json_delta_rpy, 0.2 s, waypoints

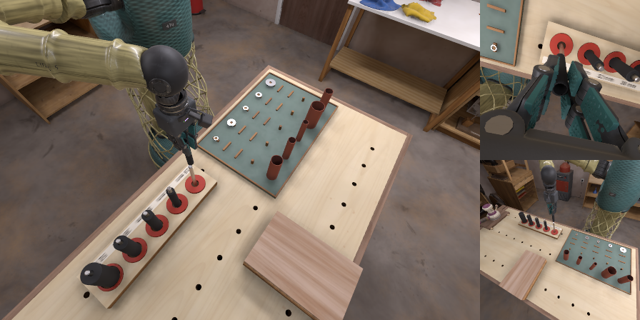R 718 -256 1178, 0 1 -100, 27 -96 -1, 14. Base. Camera 1072 -383 1697, -37 35 -86, 63 78 4

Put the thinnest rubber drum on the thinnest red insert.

{"arm": {"position": {"x": 0.1, "y": -5.7, "z": -7.8}, "rotation": {"roll": -0.4, "pitch": 0.0, "yaw": -0.8}, "grip": 0.07}}
